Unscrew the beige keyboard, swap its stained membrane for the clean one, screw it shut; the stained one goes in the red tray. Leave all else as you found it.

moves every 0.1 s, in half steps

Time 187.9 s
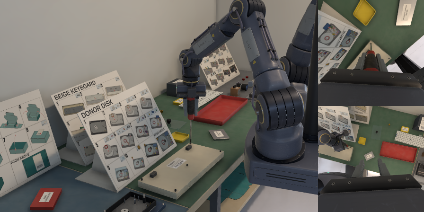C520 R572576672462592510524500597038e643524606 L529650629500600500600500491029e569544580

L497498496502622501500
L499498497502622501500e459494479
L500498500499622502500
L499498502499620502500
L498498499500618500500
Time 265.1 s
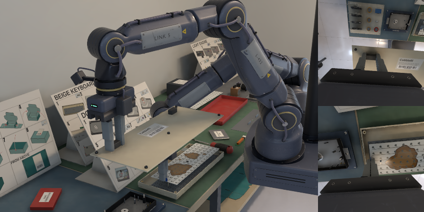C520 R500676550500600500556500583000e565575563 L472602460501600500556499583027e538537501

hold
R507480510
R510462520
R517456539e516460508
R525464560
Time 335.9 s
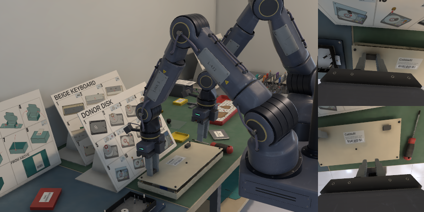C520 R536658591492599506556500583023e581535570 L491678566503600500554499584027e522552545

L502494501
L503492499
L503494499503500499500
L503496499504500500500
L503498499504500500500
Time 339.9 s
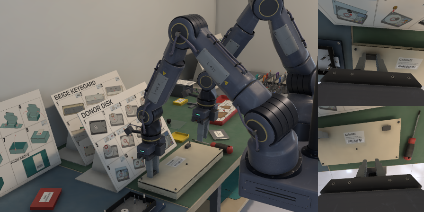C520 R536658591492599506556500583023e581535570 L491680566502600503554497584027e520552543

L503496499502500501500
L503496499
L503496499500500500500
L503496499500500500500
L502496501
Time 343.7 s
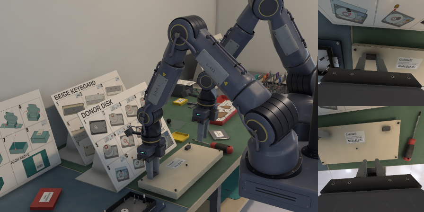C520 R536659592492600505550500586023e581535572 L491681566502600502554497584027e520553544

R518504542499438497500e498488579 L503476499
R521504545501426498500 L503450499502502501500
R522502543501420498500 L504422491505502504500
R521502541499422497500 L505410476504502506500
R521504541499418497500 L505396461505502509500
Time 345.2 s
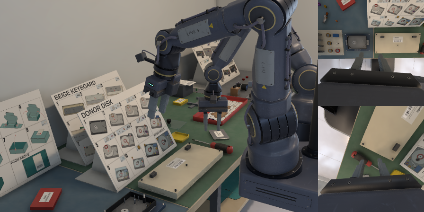C520 R549664623500600497400500502038e589538624 L495611534480597517562499579042e559529467

R517520539504422502500 L508392435506504511500
R517526539504420502500 L509388434506504511500
R516532536502424501500 L510390436505504509500
R510540525502438501500 L510404445504502506500
R506542511501456503500 L508426460502502505500
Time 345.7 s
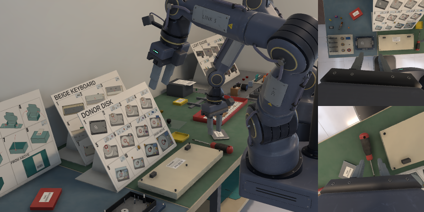C520 R553672633501600499425500433038e590544635 L498582516472593524565500576042e566543445

R504530502502476501500 L505458476
R504514502 L502484492
R502502501
L502498501502500501500
hold
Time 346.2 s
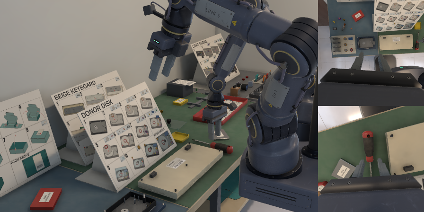C520 R554676634500600500433500426038e588547636 L498576513471592525565500576042e567544444

hold
R505524503499504502500
R508550506499506502500
R506556505
R503542504
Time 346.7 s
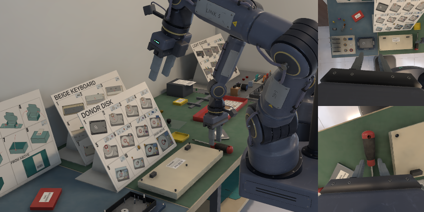C520 R555685635500600500431500428038e582553638 L498576513471592526565500576042e568544444

R502524501
hold
hold
R503498499500500500462
hold
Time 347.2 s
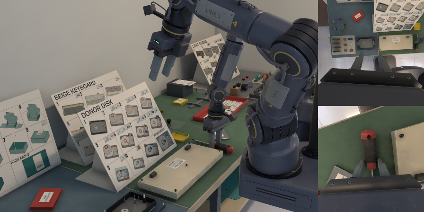C520 R555688635500600500431500428038e580555638 L498576513471592526565500576042e568544444

hold
hold
hold
hold
R500496500
R500488500e502490492
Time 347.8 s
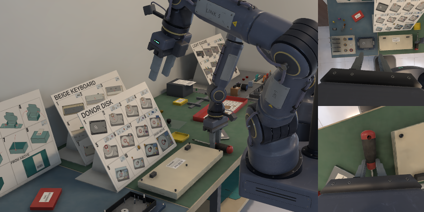C520 R555688635500600500431500428027e580555638 L498576513471592526565500576042e568544444

R502478501e509482491
R503466499e523474493
R503460499e530474497
R503472499e522482499 L504498500
R502488501e508494502
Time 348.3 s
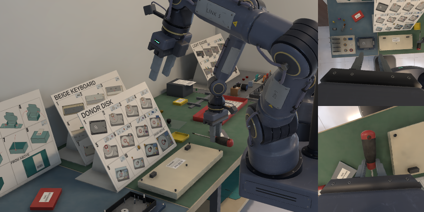C520 R555680635500600500431500428027e585549636 L498576513471592526565500576042e568544444

hold
hold
R503472499500502500500
R502446496500504500500
R497434483495514496500
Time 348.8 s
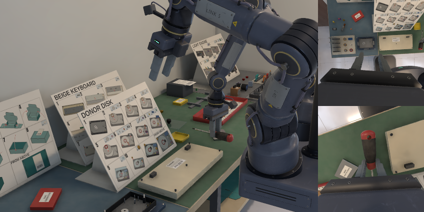C520 R555675635500600500430500429027e589546636 L498576513471592526565500576042e568544444

R490436469489526490500
R477434450482538487500
R470432433476548484500
R463432419470556484500
R458432412467562487500 L505502504501500498520
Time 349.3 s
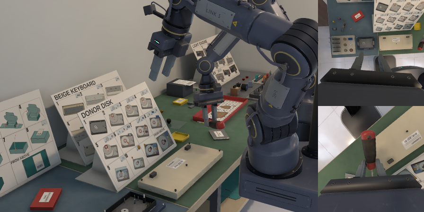C520 R548657620508598480408500460027e594540633 L498576513471592526565500576042e568544444

R457436409464562492500 L511514529504500491500e486490511
R454440410462562496500 L517532559508500482500e476478527
R449440410461564499500 L525550589514500469500e469464547
R447438411463564505500 L531560607520500458500e464454567
R443438409465562508500 L535562614522500453500
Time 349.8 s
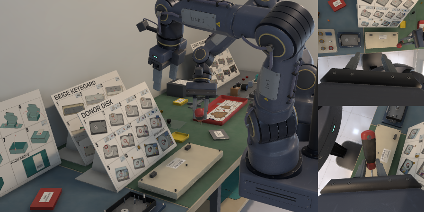C520 R533639593487583446403499523027e598538632 L503588533496593536562474574062e561537453

R442438407466562511500 L538564617524502449500
R451448422473548511500 L538562613526502450500
R462458440480536510500 L539562611525500452500
R480476468490520507500 L536566601521498461500
R495492491 L536570588516498470500
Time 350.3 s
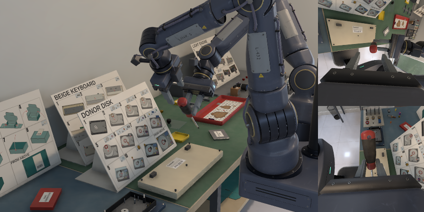C520 R522628578462571441415500553027e602536631 L512606562532579553544439566062e555522494

L541578577511500481500
R503500499500500500500 L546588572
L541578559
L535564547
L523542531e490510544
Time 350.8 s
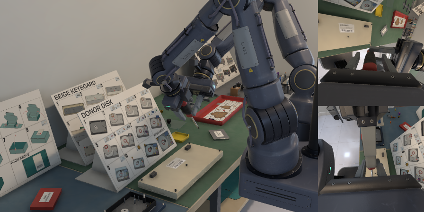C520 R522628578462571441416500554027e602536631 L522626578536575555540434564062e548525517

L516526518502498501460e496506531
L509512509502500501460e498504514
L505504503500500500460
L504500500500500500460
L504500500500500500460
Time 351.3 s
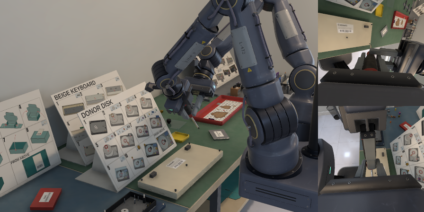C520 R523629578462571441416500553027e602536631 L523628579536575556539434564029e548526520

L504500500500502500468
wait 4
R500498496500500500512
hold
hold
hold
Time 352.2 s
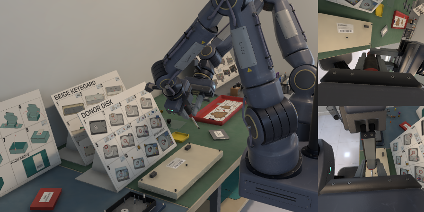C520 R522629578462571441416500554035e602536631 L523628579536575556540434563029e547526520

hold
hold
R508486511
R519466526
R532446546502504501500
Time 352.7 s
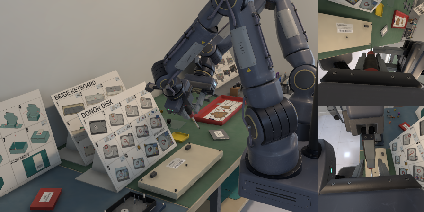C520 R524625580462571441416500554039e606534630 L523628580536575556540434563029e547526521

R542436557503512499500
R550434568506524496500 L499500502496488503500
R560434579508538493500 L496506505489470508500
R569438583509550491500 L493510506481452509500
R575440586510556489500 L491512505473438510500
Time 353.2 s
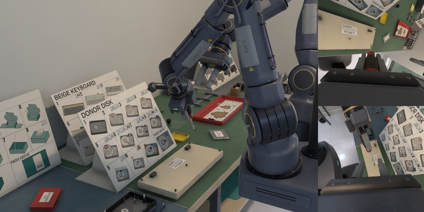C520 R538608600451576457433499575039e635526617 L522630581522580555528440575029e553524519

R575444586509556486500 L489512504470430508500e584492533
R577444589509560486500 L490512502467426504500e603502564
R579446590507562486500 L493512501468428498500e611520588
R581444591506562483500 L494512499469426494500e614540605
R582444589504562482500 L497512496469426490500e604558608
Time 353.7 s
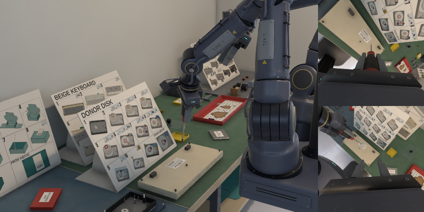C520 R559594623447584491482500598039e659527597 L520633581491594532472467590029e579527537

R582448585501560483500 L499510497471426486500e578566598
R584446586499558484500 L501512498473424483500e551570590
R583446583498552486500 L504512497476426480500e522562576
R577450576497546488500 L504518497481436480500e499552564
R564460561498536490500 L504526497488452483500e484538548
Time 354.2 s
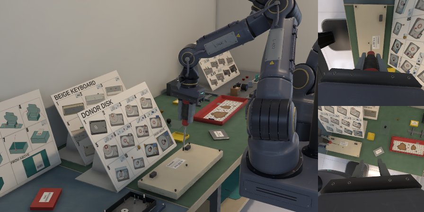C520 R581580645460591513531500595039e662528584 L520637581495600503419494558029e591544559

R543472540499522493500 L503526499494470489500e484524530
R518486517500510496500 L501516498e490510513
hold
L500500496
hold
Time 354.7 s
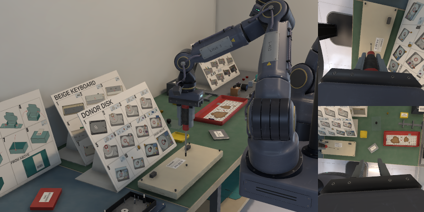C520 R586577651464592516541500591039e660527584 L521641581500600499412500547029e588547563

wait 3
R500498496
R498498495 L500500496
hold
L499498497
hold
hold
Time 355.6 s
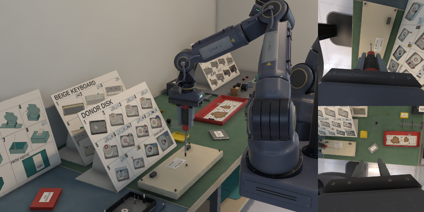C520 R586577651464592516540500591039e660527584 L520641581500600500412500547029e588547563

L505518504
L509538509503498499500
L508540506
L502526501
L501516498
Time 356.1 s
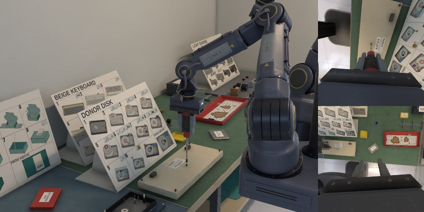C520 R586577651464592516540500591039e660527584 L521649583500600501412500547029e587550566

L499510497
L501508498
L501506498500508500500
L502504496500550500500e488490492
L501504498500596500500
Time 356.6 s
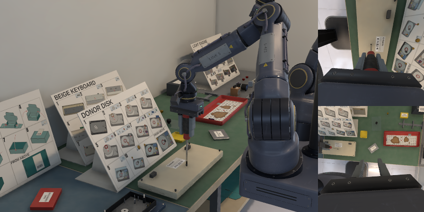C520 R586577651464592516540500591039e660527584 L522650583500600500425500566029e585550566

L499504497501620498500
R500498496 L500504496501624498500e455462468
L500504496503622499500
L500504496501622498500
L499504497501624498500e451472468
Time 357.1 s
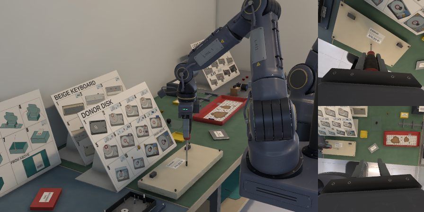C520 R586577650464592516540500591039e660527584 L521650583500600500527500596029e574540557

L499504497501624498500
L501504498500622500500
L501504498500624500500
L499504497501624498500e448484469
L499504497501624498500
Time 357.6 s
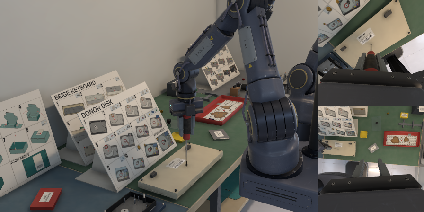C520 R586577650464592516540500591039e660527584 L521650583500600500598500518029e562535549

L501504498500624500500
L502504496502622501500
L500504496503624499500e452496471
L499504497501626498500
L501504498500622500500
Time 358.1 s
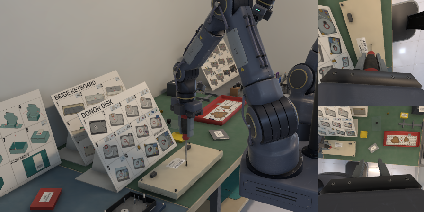C520 R586577650464592516540500591039e660527584 L521650583500600500558500419029e550533541

L501504498500622500500
L502504496502622501500
L502504496502622501500e460506477
L502504496502624501500
L499504497500616500500
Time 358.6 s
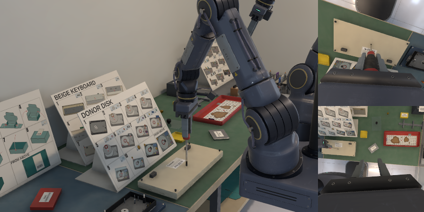C520 R586577650464592516540500591039e660527584 L522650583500600500453500412029e539533534

L499504497501574498500
hold
hold
hold
L501496498
L501490498500492500500
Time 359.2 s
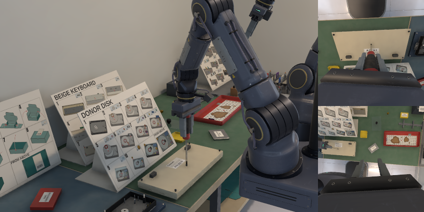C520 R586577650464592516540500591039e660527584 L521650583501600500435501424029e535534531

L501490498500452500500e523490507
L501494498500406500500e537490520
L501498498500384500500
L499498497500378500500
L499498497500376500500
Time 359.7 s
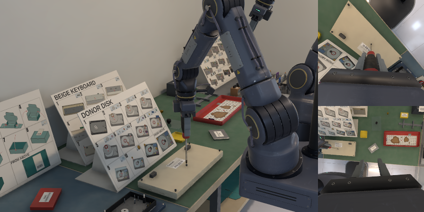C520 R586577650464592516540500591039e660527584 L521649583501600501520501402029e543532535

L502500496498380499500e545498530
L502500496498380499500
L501498498500380500500
L501498498500376500500
L502498496498378499500e548506534
